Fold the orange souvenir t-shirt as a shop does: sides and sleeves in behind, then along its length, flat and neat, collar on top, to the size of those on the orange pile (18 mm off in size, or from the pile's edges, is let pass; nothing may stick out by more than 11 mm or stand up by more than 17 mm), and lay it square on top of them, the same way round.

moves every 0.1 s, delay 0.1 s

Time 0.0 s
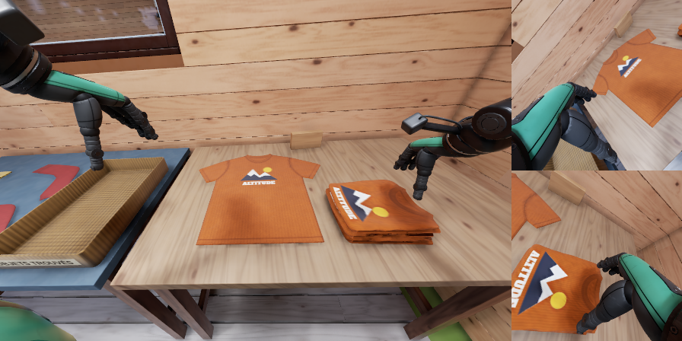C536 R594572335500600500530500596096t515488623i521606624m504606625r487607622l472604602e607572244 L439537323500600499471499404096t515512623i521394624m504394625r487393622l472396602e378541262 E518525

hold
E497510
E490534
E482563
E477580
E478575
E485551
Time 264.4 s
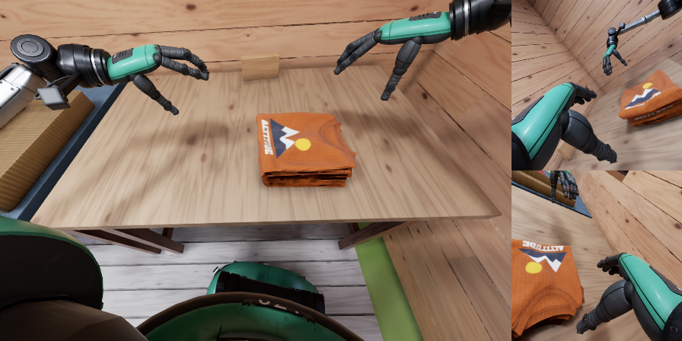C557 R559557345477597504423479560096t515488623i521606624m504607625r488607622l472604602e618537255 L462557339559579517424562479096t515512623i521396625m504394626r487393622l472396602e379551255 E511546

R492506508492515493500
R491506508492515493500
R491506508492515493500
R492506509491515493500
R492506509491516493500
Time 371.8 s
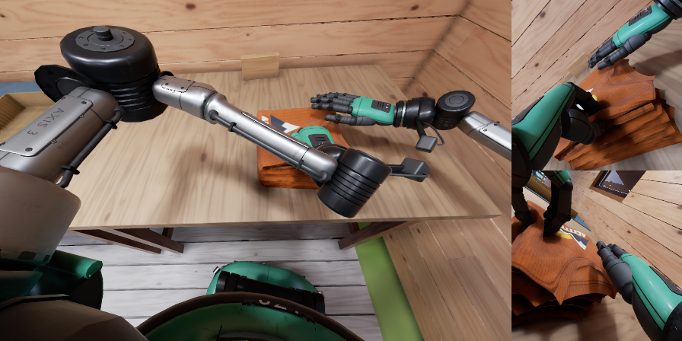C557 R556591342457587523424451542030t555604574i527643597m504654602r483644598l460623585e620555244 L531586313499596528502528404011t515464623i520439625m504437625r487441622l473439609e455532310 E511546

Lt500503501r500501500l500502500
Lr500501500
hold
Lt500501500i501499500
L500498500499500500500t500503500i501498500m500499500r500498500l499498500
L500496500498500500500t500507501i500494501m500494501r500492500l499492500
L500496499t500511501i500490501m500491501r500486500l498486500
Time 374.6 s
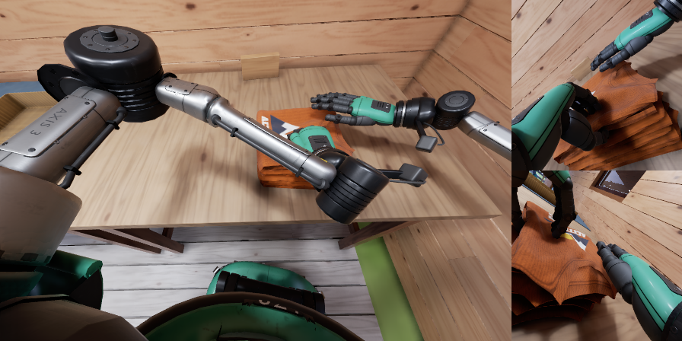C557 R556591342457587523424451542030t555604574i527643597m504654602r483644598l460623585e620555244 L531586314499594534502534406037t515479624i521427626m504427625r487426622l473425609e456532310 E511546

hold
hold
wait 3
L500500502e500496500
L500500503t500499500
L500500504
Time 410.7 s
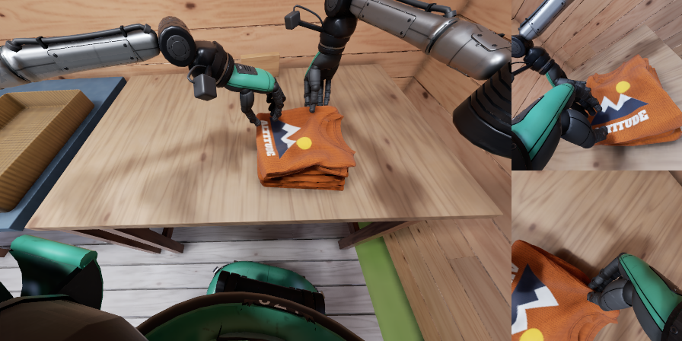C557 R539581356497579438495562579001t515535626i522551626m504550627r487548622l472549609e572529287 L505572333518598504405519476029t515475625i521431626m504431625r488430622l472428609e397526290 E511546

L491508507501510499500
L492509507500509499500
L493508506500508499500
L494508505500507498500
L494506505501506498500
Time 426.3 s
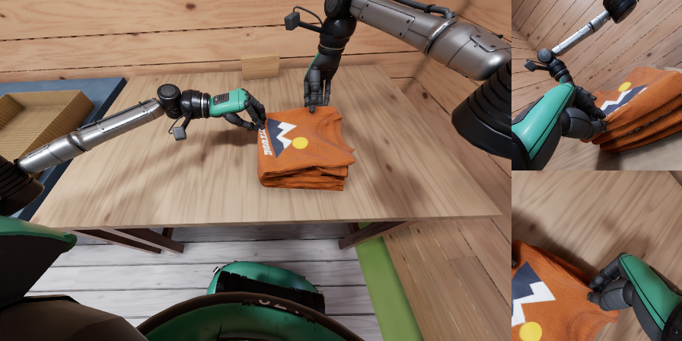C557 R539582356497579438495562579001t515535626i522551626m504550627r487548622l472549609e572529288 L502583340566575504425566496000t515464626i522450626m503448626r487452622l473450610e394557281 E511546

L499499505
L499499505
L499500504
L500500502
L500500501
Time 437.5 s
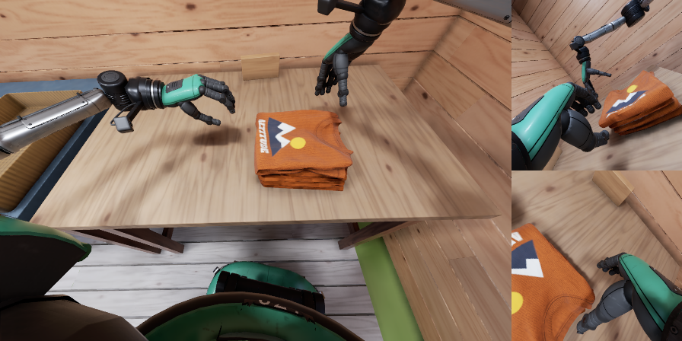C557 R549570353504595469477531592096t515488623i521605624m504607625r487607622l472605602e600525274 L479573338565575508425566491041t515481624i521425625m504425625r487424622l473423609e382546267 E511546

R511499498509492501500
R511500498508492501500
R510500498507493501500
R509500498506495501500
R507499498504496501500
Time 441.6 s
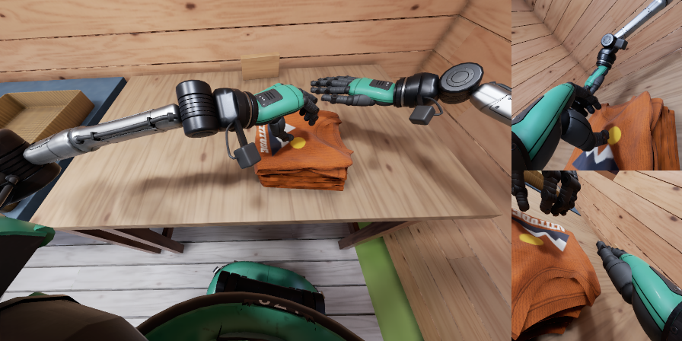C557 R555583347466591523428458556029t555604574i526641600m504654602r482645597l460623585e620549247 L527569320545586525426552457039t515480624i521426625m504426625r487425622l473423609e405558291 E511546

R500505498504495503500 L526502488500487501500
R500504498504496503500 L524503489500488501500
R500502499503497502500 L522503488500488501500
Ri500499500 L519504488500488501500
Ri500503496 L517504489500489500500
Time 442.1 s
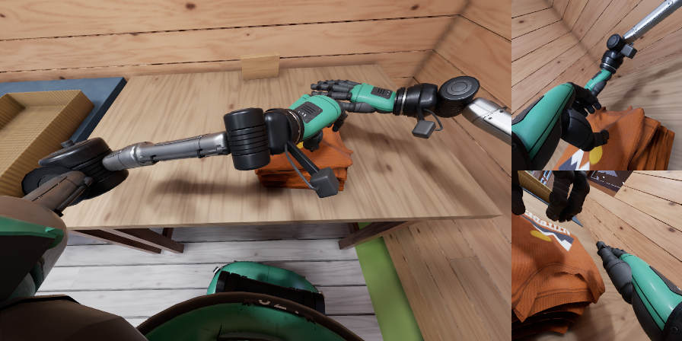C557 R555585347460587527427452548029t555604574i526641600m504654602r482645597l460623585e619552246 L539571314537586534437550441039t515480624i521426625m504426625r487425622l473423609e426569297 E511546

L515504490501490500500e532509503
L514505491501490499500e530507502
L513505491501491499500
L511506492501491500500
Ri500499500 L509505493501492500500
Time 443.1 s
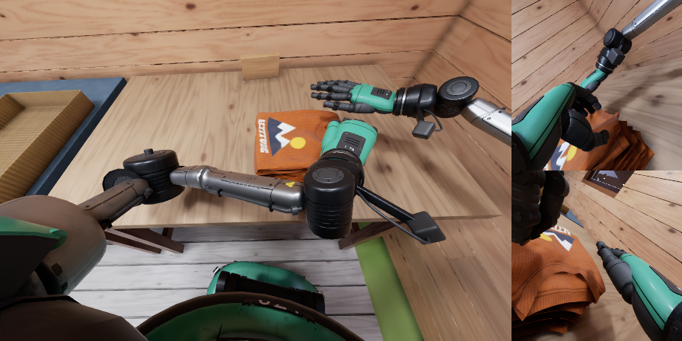C557 R555585347460588527427452548028t555604574i527640601m504654602r482645597l460623585e619552246 L549575307526585546457553427039t515480624i521426625m504426625r487425622l473423609e450576296 E511546

Ri500503496 L502501498
hold
hold
L499501500
L499503500
L499505500
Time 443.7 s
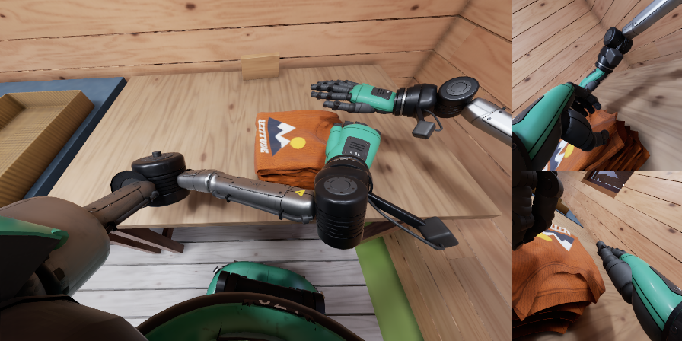C557 R555585347460588527427452548028t555604574i526640601m504654602r482645597l460623585e619552246 L550576307526585546459553425039t515480624i521426625m504426625r487425622l473423609e451576295 E511546

L499506500
L499507500
L499508499
L499508499
L499507499
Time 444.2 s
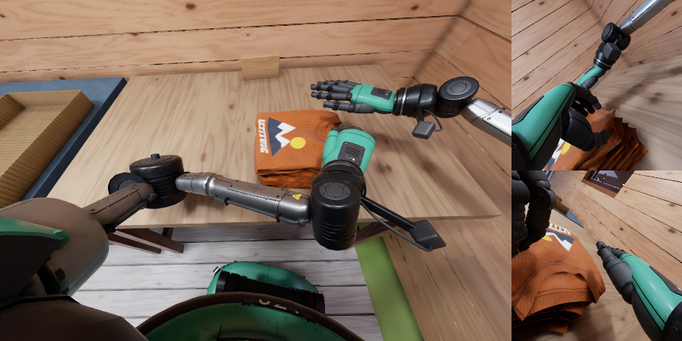C557 R555585347460588527427452548028t555604574i526640601m504654602r482645597l460623585e619552246 L549579306526585546459553426039t515480624i521426625m504426625r487425622l473423609e450577294 E511546

L499506500
L500506500
L500505500
L500503500
L500502501
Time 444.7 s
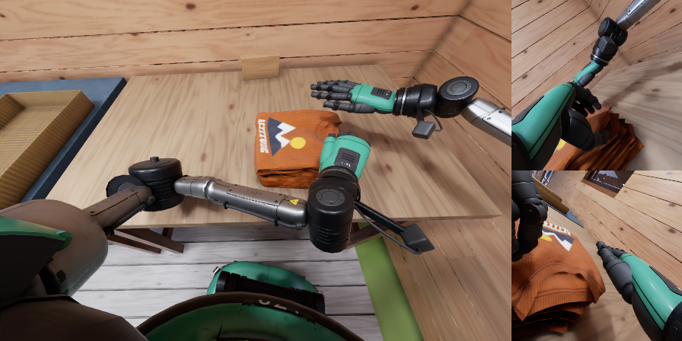C557 R555585347460588527427452548028t555604574i526640601m504654602r482645597l460623585e619552246 L549582306526585546459553426039t515480624i521426625m504426625r487425622l473423609e449578294 E511546

L500501502
L500500504
L500499506e498495504
L501499507
L501499506
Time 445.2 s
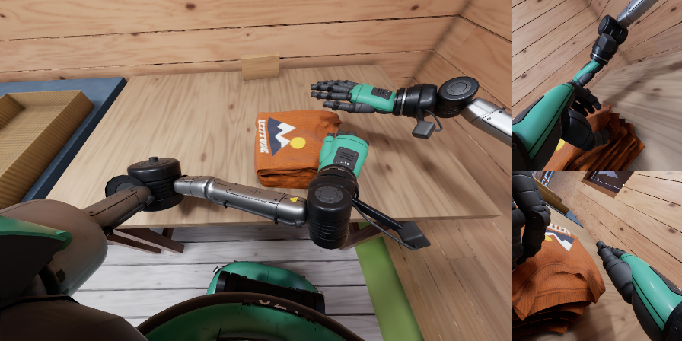C557 R555585347460588527427452548028t555604574i526640601m504654602r482645597l460623585e619552246 L549583308526585546459553425039t515480624i521426625m504426625r487425622l473423609e448577295 E511546

L501499505
L501499505
L501500505
L501500505
L501500504
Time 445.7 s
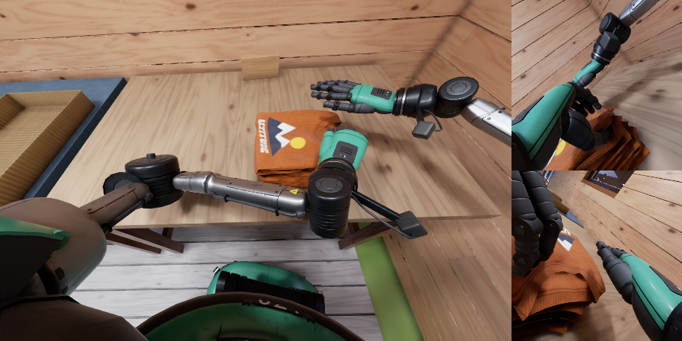C557 R555585347460588527427452548028t555604574i526641601m504654602r482645597l460623585e619552246 L550583311526585546459553425039t515480624i521426625m504426625r487425622l473423609e448577295 E511546

L501500504
L500500503
L500499503
L500499502
L500500502
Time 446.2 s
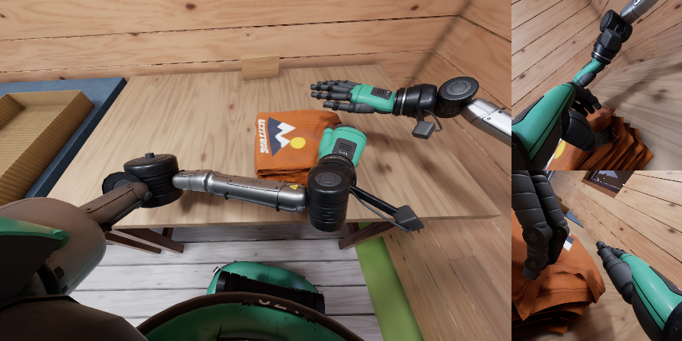C557 R555585347460588527427452548028t555604574i526641601m504654602r482645597l460623585e619552246 L550583313526585546459553425039t515480624i521426625m504426625r487425622l473423609e447577295 E511546

L500500501
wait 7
Lt500500501
hold
hold
hold
Ri500499500
Ri500503496 Lt501500499
hold
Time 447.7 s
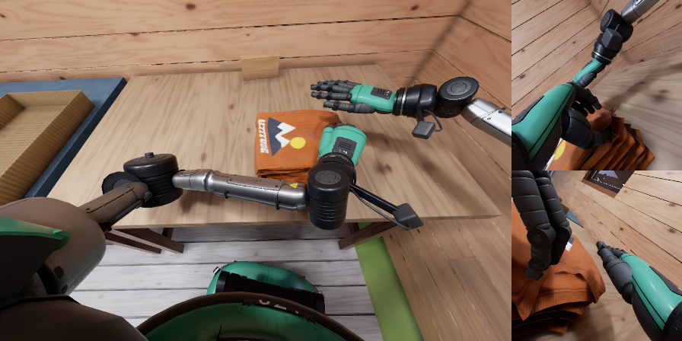C557 R555585347460588527427452548028t555604574i526639602m504654602r482645597l460623585e619552246 L550583313526585546459553425039t515480625i521426625m504426625r487425622l473423609e447576295 E511546

hold
Lt500501500
hold
L500500501
Ri500499500
L501499502t500499500
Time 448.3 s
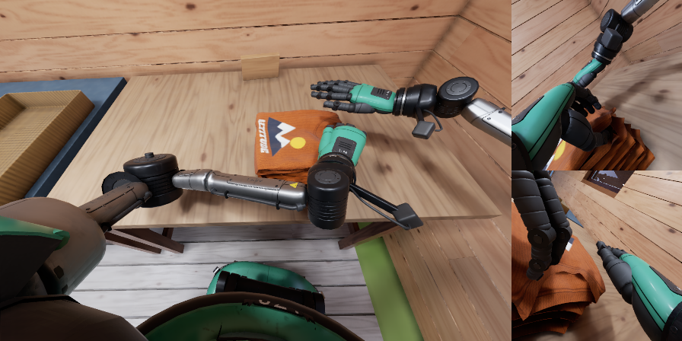C557 R555585347460588527427452548028t555604574i526640601m504654602r482645597l460623585e619552246 L550583314526585546459553425040t515481624i521426625m504426625r487425622l473423609e447576295 E511546

Ri501503496 L501499503
L501499504
L500500504t499499500
hold
hold
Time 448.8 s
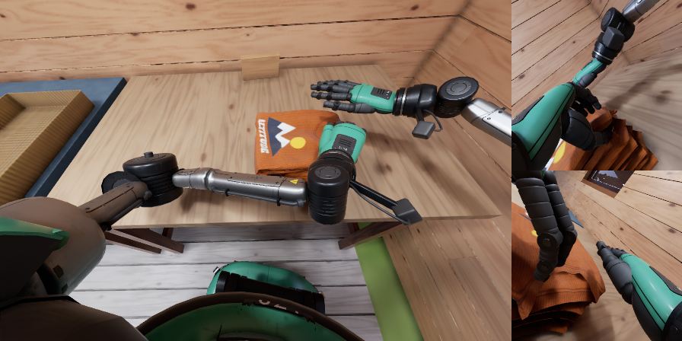C557 R555585347460588527427452548028t555604574i527640601m504654602r482645597l460623585e619552246 L551583315526585546459553425039t515480624i521426625m504426625r487425622l473423609e447576295 E511546

Ri500503496
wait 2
L500499500t500501500
L500498500
L500496500
L500495499
L500495498
L500496498
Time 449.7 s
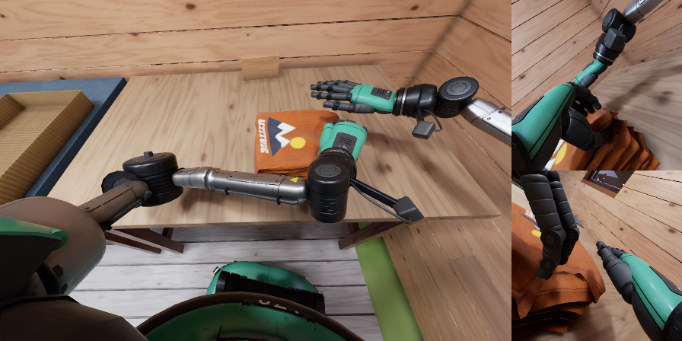C557 R555585347460588527427452548028t555604574i526641601m504654602r482645597l460623585e619552246 L551581315526585546459553425040t515481624i521426625m504426625r487425622l473423609e448576296 E511546

L500496496
L500495493500500501500
L500496488
L500496485499500501500
L500496484e507500500
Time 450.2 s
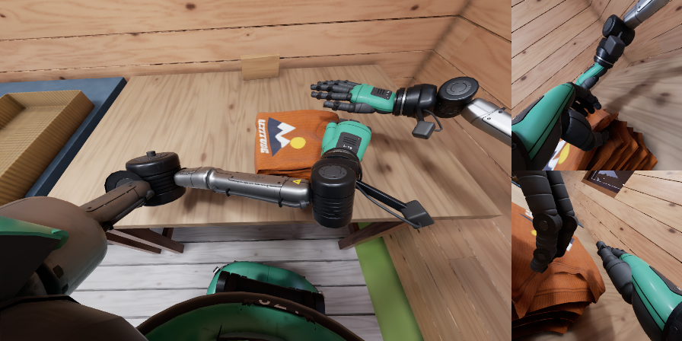C557 R555585347460588527427452548028t555604574i526641601m504654602r482645597l460623585e619552246 L551580311525585546459553425040t515481624i521426625m504426625r487425622l473423609e450576295 E511546

L500495486498500501500e508499501
L499495488498499501500e509499500
L499494490497498501500
L499494492497498501500
R500500499 L499495493
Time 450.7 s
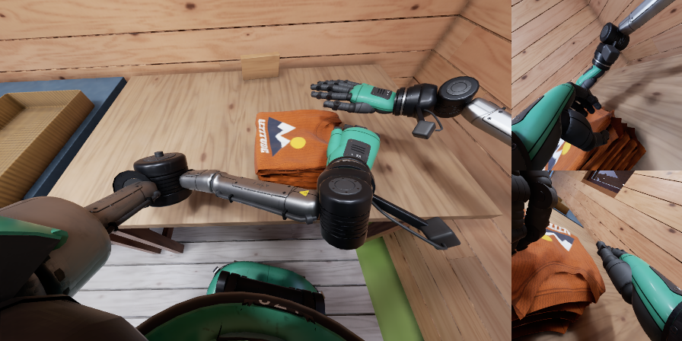C557 R555585347460588527427452548029t555604574i526641601m504654602r482645597l460623585e619552246 L550577305523587543459549423040t515481624i521426625m504426625r487425622l473423609e454576295 E511546

L499496494498499501500
L500496496498499501500
L500497498499499501500
hold
hold
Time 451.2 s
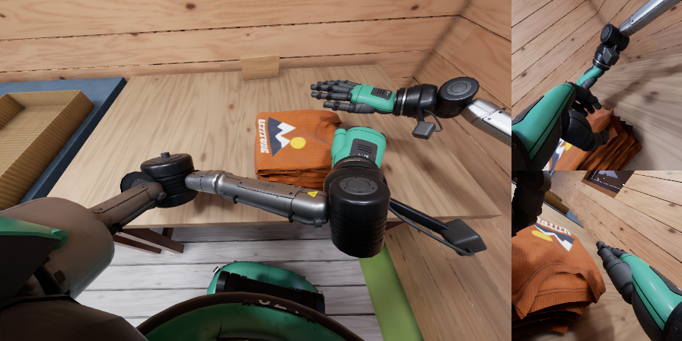C557 R555585347459587527427452548029t555604574i526641601m504654602r482645597l460623585e620552246 L550575303521589541460546421040t515481624i521426625m504426625r487425622l473423609e456576295 E511546

hold
L498499502500502500500t500499500l500501500
L496498504500503500500
Ri500499500 L493497507500504500500
Ri500503496 L492496508500505500500
L491496510500506500500i500501500m500501500
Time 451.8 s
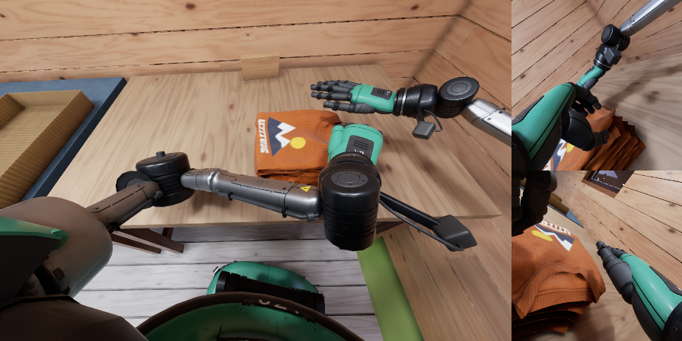C557 R555585347459587527427452548028t555604574i526639602m504654602r482645597l460623585e620552246 L548575305523589540457546423039t515480624i521426625m504426625r487425622l473424609e451576296 E511546

L491495509500506500500
L489495510500507500500
L488494511500508500500t500499500r500501500l500501500
Ri500499500 L486495512500508499500e469492502
Ri501503496 L486495512500508499500
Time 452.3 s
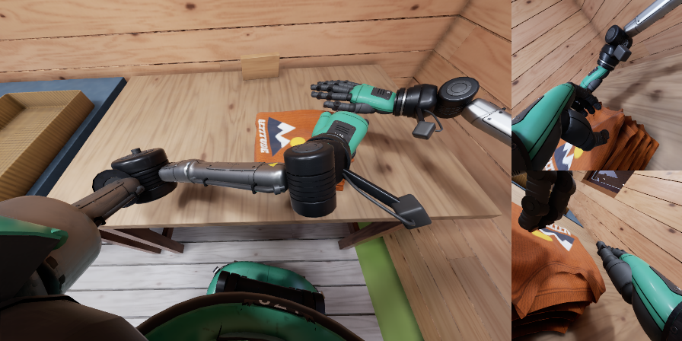C557 R555585347459587527427452548029t555604574i526641600m504654602r482645597l460623585e620552246 L543572310527589537447546429038t515480624i521427625m504427625r487426622l473424609e439573297 E511546

L484495512501509500500m500501500
L484496512500510500500m501500500r500502500l500501500
L482497511500511500500t500495500i500503500m500501500
Ri500499500 L481497511500511499500t500498500i500502500m500502500r500502500l499501500
L479497512501511499500t500495500i500503500l499502500
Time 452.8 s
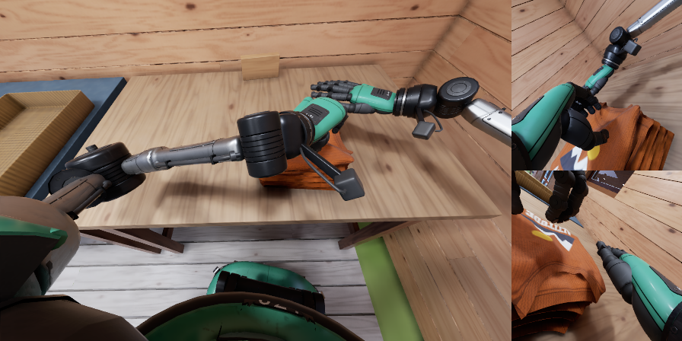C557 R555585347459587527427452548029t555604574i527641600m504654602r482645597l460623585e619552246 L535571316534588533436547439034t515477624i521428625m504427625r487428622l473425609e421568295 E511546

Ri500503496 L478497512501511499500t501489498i500506499m500504499r500502500l500503500
L478497512500511499500t500499500i500501500m500501500l500502500
L477497512500512499500t500495499i500503500m500502500r500502500l500502500
R498500498500499500500 L476497513500512499500t500505501i500499501
R496501496500497500500 L475498512501512499500t500502500i500501500m500502500r500502500l500502500
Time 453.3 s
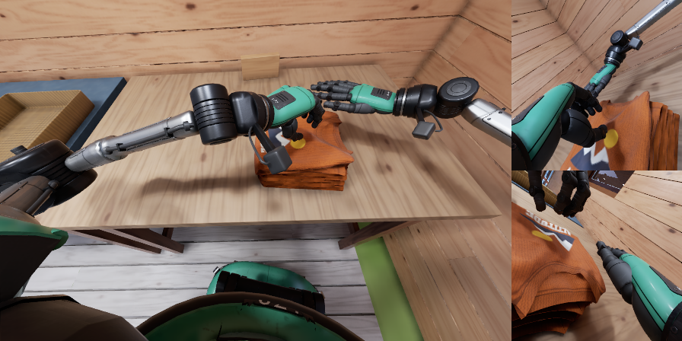C557 R555585347459587527427452548028t555604574i526640601m504654602r482645597l460623585e620553246 L525569321541587526426549453025t515471624i521432625m504430625r487430622l472428609e403559289 E511546

R494502493500496500500 L474498511500512499500t500499500i500501500m500501500l500502500
R494503492500495501500 L474498510500512499500t500493499i500504499m500501500r500503500l500503500
R493504490500494501500 L474498508500512499500t500501500i500501500
R492504489500493500500 L473499507500512499500t500494499i500504499m500502500r500502500l500502500
R490504488500493500500 L473499505500511499500t500502501i500501500
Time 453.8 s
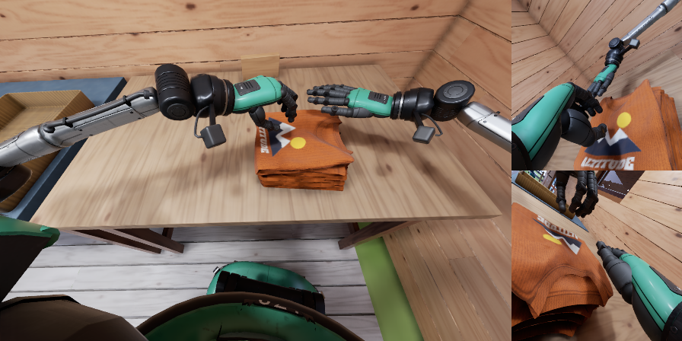C557 R552587343457587523423451541028t555604574i526641601m504654602r482645597l460623585e619554246 L512569326547587518419550470022t515470624i521435625m504432625r487433622l472431609e390548280 E511546

R489504487500493500500 L473499504500511499500t500498500m500501500r500502500l500502500
R488505486500492501500 L474500501500510499500t501490497i500505499m500503499
R488505486500491501500 L474501500500509499500t500500501i500501500m500504500r500502500l500502500
R488505485500491500500 L474503499500507499500t500496499i500502500m500501500
R488505485500491500500e499500502 L474505499500506499500t499505502i500499501m500500501r500502500l500502500
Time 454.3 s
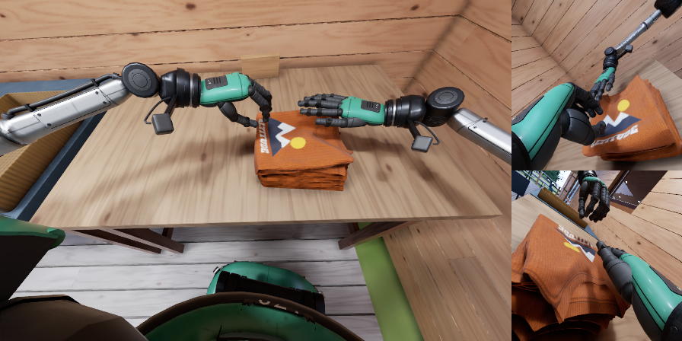C557 R546589336453587517419450530028t555604574i526641601m504654602r482645597l460623585e618556246 L499568327551585510416552483012t516465623i521438624m504436625r487436622l472434609e384544272 E511546

R488505485500491500500 L474506498500506499500t500499500m500500501
R488505486500491501500 L475507499500506499500t500494498i500503499m500503499r500502500l500502500
R488506486500492501500 L476507499500505499500t500501500i500499500m500501500
R489505487500492500500 L477507499500505499500t500496499i500503499m500502499r500502500l500502500
R490504487500492500500 L479506498500505499500t500504502i500499501m500501501l500501500
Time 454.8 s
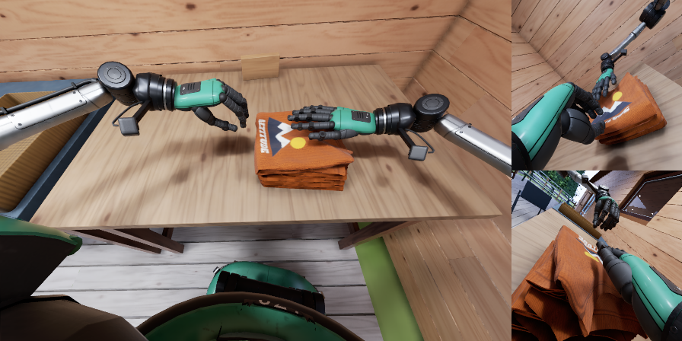C557 R540592328451586510415450518028t555604574i526641601m504654602r482645597l460623585e617558246 L486572327554584506416554491011t515464623i521439625m504437625r487438622l473436609e381541266 E511546

R491504488500493500500 L480507498500504499500t500499500i500501500m500501500l500501500
R492504490500494501500 L482507498500503499500t501490497i500505499m500503499
R492503491500495500500 L483506498500503499500t500501500i499500500m500501500l500501500
R493502493500495500500 L486505499500503500500t500497500i500502500m500501500
R495502494499496500500 L488504499500503500500t499507502i500498501m500501501
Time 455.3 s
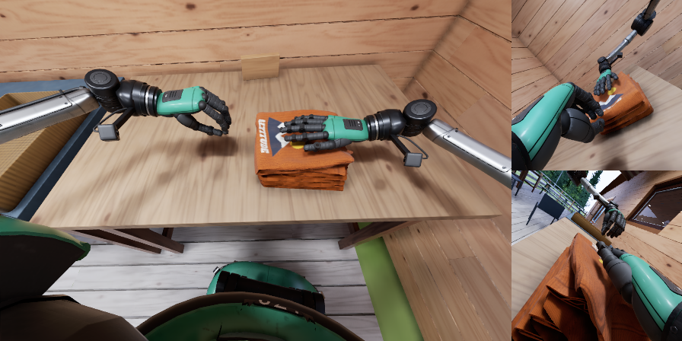C557 R535594323450586505414450508029t555604574i526641601m504654602r482645597l460623585e616559247 L477575326556583502417556497005t516460623i521441625m504440625r487439622l473438609e379538262 E511546

R498501497 L493502499t500499500i500501500m500501500
Lt500504501i500499500
hold
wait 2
R500502500i500499500
R500504500i500503496
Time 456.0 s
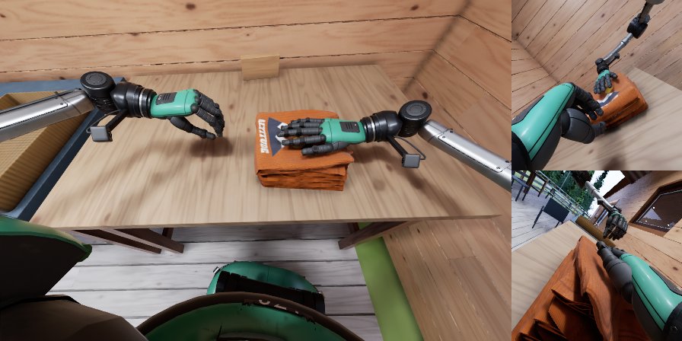C557 R535594322450586503414450506029t555604574i526641601m504654602r482645597l460623585e616560248 L475576326556583501417556498010t515465624i521440625m504441625r487439622l473438609e379538262 E511546

R500506499
R500507499
R500508500
R500509500
R500509500
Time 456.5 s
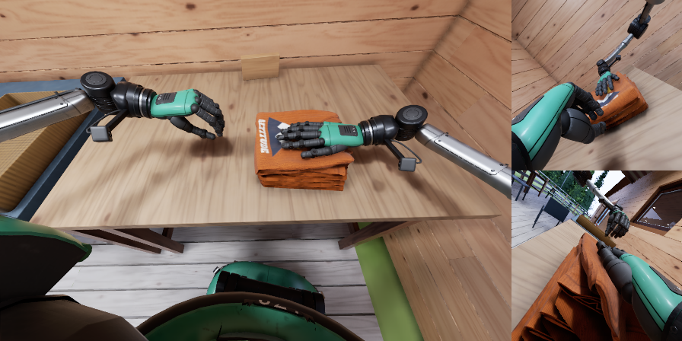C557 R535598322450586503414450506029t555604574i526641600m504654602r482645597l460623585e615561248 L475576326556583501417556498010t515465624i521440625m504441625r487439622l473438609e379538262 E511546

R500508500i500499500
R500506500i501503496
R500504499
R500502499500501500500
R500501499500502500500i501504495e504496497
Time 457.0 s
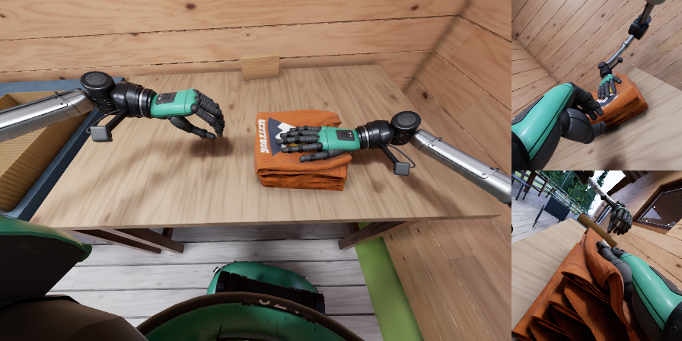C557 R535601322450586503414449506029t555604574i526641600m504654602r482645597l460623585e615562247 L475576326556583501417556498010t515465624i521440625m504441625r487439622l473438609e379538262 E511546

R500500498500503500500i500501498
R500500498501503500500i500501497
R500500497501503500500i500501496
R501500497500503500500i501505491
R501500497i500503494
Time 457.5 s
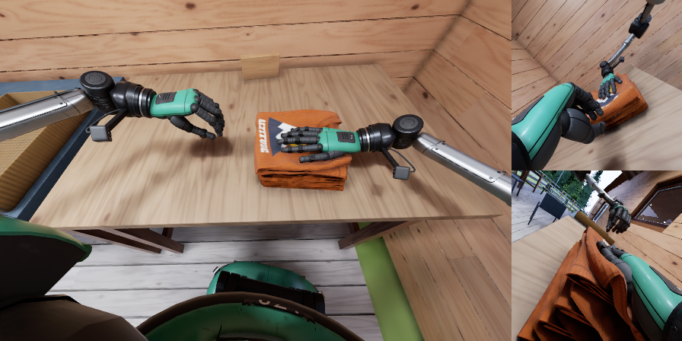C557 R535601321450586506414449510029t555604574i527642599m504654602r482645597l460623585e617561245 L475575325556583501417556498010t515465624i521440625m504441625r487439622l473438609e379537262 E511546

R500500497500502500500i500501499
Ri500498503
R500499498i500498504
R501499499500501500500i500499502
hold
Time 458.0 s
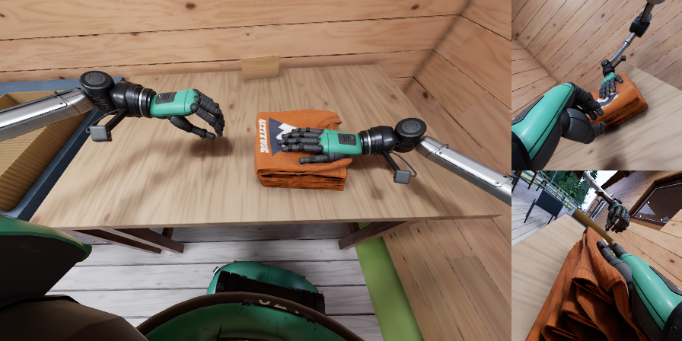C557 R535601320450586507415449512030t555604574i527643597m504654602r482645597l460623585e617560243 L475575325556583501417556498010t515465624i521440625m504441625r487439622l473438609e379537262 E511546

hold
Rt499501500
Rt498501500
R499500499t497501500
hold
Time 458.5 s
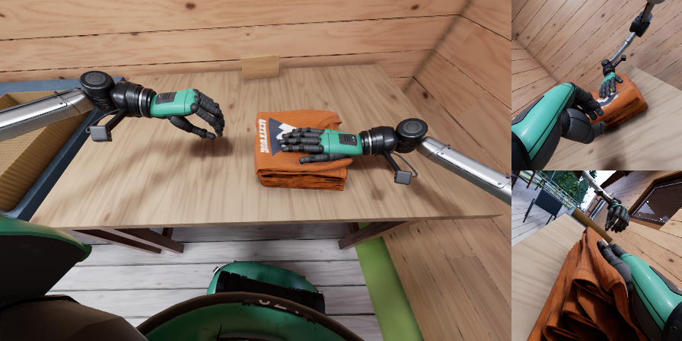C557 R535601320450586507415449513029t554605574i527643597m504654602r482645597l460623585e618560243 L475575325556583501417556498010t515465624i521440625m504441625r487439622l473438609e379537262 E511546

R500500498t499500500
R500500498500501500500
R500500497500502500500
R500500497
R501500497501502500500
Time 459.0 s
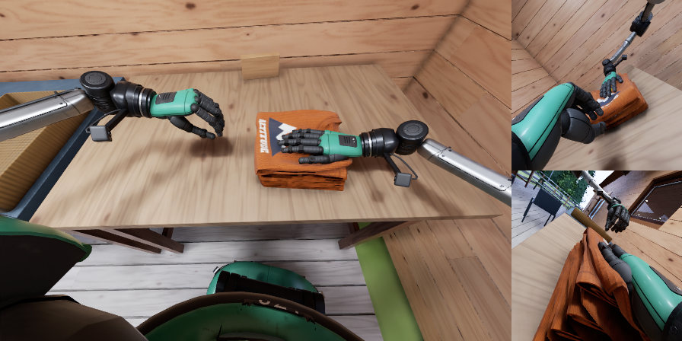C557 R535601319450586508415450515029t552605574i527643597m504654602r482645597l460623585e618560242 L475575325556583501417556498010t515465624i521440625m504441625r487439622l473438609e379537262 E511546

R500500497t499500500
R500501497500502500500
hold
R500500498500501500500t499500500
R500500498500501500500
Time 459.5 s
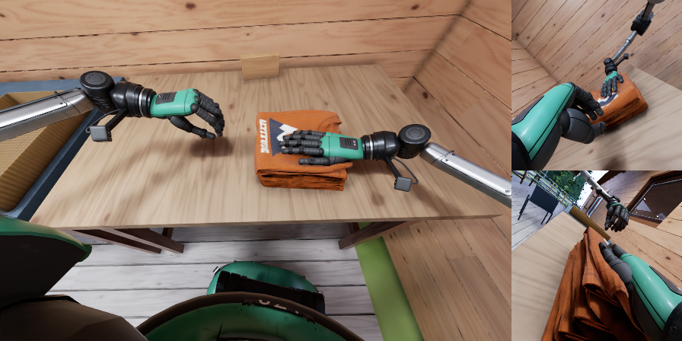C557 R535601318450586509415450517028t551605574i527643597m504654602r482645597l460623585e619560240 L475575325556583501417556498010t515465624i521440625m504441625r487439622l473438609e379537262 E511546

R500500498t499501500
Rt501500500
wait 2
R500498500
R500496500
R500493500
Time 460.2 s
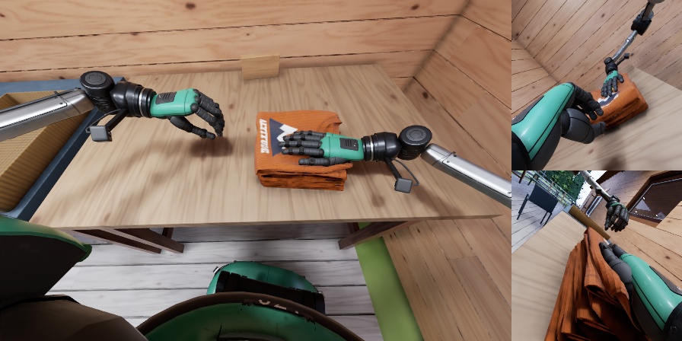C557 R535601317451586509415450517028t551605574i527643597m504654602r482645597l460623585e619559240 L475575325556583501417556498010t515465624i521440625m504441625r487439622l473438609e379537262 E511546

R500492500
R500491500t503499500
R500491500500499500500t504499500
R500490501
R501490501
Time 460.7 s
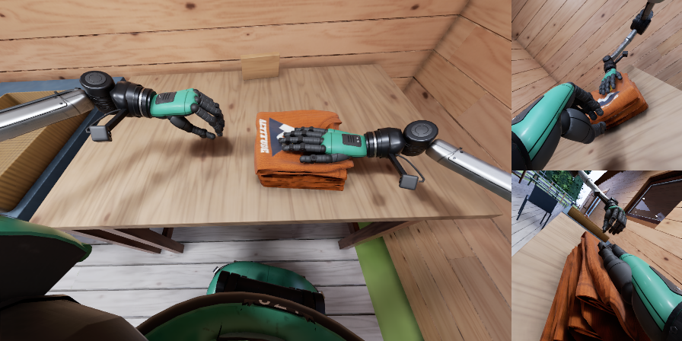C557 R535597317451586509415450517029t554604574i527643597m504654602r482645597l460623585e620558240 L475575325556583501417556498010t515465624i521440625m504441625r487439622l473438609e379537262 E511546

R501491501t501500500
R501493501500499500500
R501495503
R502496505500499499500
R504497511500498499500t501500500
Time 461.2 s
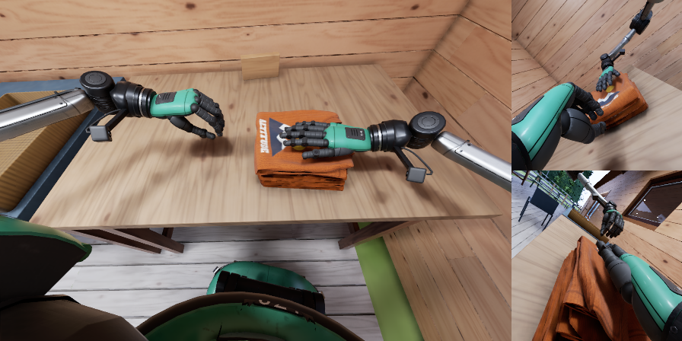C557 R536594318451586509415450516029t556604574i527643597m504654602r482645597l460623585e620557241 L475575325556583501417556498010t515465624i521440625m504441625r487439622l473438609e379537262 E511546

R506498518500497499500
R508498527500497500500e489501522
R509498532500497499500
R510498535500497499500t498500500
R510500535500497499500
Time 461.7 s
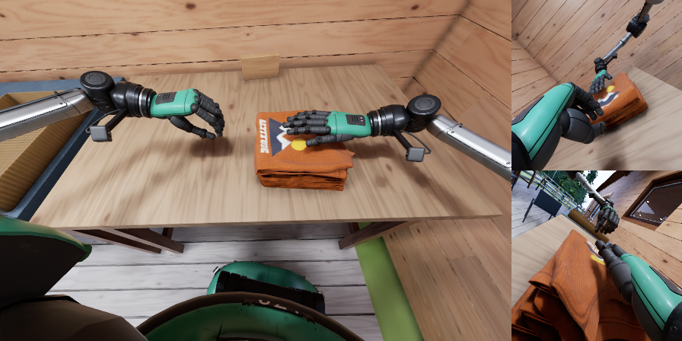C557 R539593330451587506414451512030t557603574i527643597m504654602r482645597l460623585e614558252 L475575326556583501417556498010t515465624i521440625m504441625r487439622l473438609e379537262 E511546

R510499532500498499500t499500500
R508499526500498499500t498501500
R506499517500498499500
R503500509t498501500
R502502503t501500500
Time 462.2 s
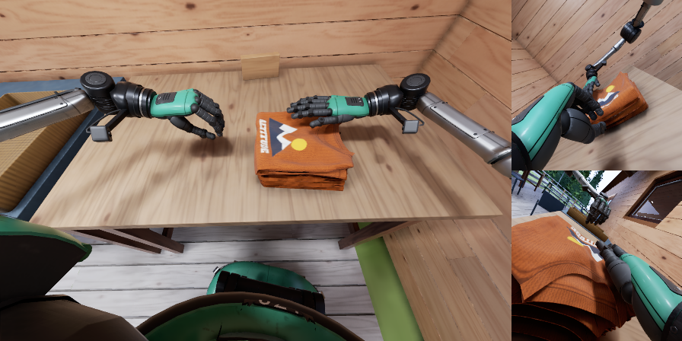C557 R543593343452588504413452508029t555604574i527643597m504654602r482645597l460623585e606558262 L475575325556583501417556498010t515465624i521440625m504441625r487439622l473438609e379537262 E511546

R502504501t501500500
R501505501
R501507501t499500500
R500508501t501499500
R500508500t500500501e499499501
